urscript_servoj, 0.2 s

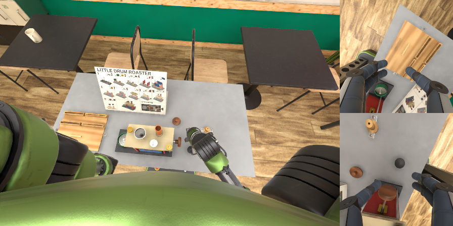R joints -42 -36 139 -14 -66 -158, 259 -90 149, 0 0 -100, -93 -37 0, 66, tips 0 -42 145, 12 41 146, -12 41 146. L joints 78 4 123 31 -99 139, 220 601 235, 0 0 -100, 91 41 0, 38, tips 0 28 145, 12 -27 146, -12 -27 146. Torso joints 722. Base. Camera 89 6 896, 40 4 -91, 10 -100 0
servoj([-0.7357, -0.6202, 2.4293, -0.2398, -1.1541, -2.7648]) # right
rq_move(122) # right
set_thumb([0.000, -0.042, 0.145]) # right
set_index([0.012, 0.041, 0.146]) # right
set_middle([-0.012, 0.041, 0.146]) # right
servoj([1.3577, 0.0647, 2.1474, 0.5484, -1.7245, 2.4293]) # left
rq_move(178) # left
set_thumb([0.000, 0.028, 0.145]) # left
set_index([0.012, -0.027, 0.146]) # left
set_middle([-0.012, -0.027, 0.146]) # left
set_torso([0.722])
set_base([0.000, 0.000, 0.0000])

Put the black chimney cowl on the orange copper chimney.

servoj([-0.7116, -0.6783, 2.2758, -0.2718, -0.9520, -2.7074]) # right
rq_move(121) # right
set_base([0.000, 0.000, 0.0002])
